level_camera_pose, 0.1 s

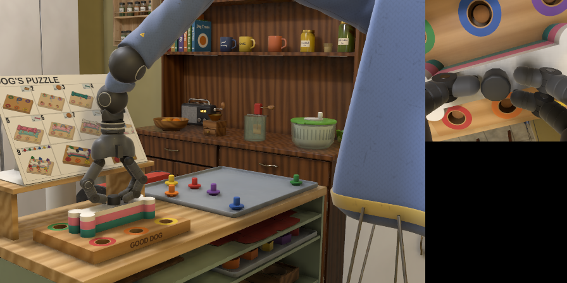R -247 365 1316, 0 100 1, 85 0 52, 35, tips 0 -30 159, 15 28 160, -15 28 160. Base. Camera 1338, 0 15 99, 100 -1 0
R438591579500600501585500552035t500500500i500500500m500500500 B500500500

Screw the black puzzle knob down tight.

R438591579500600501552500585036
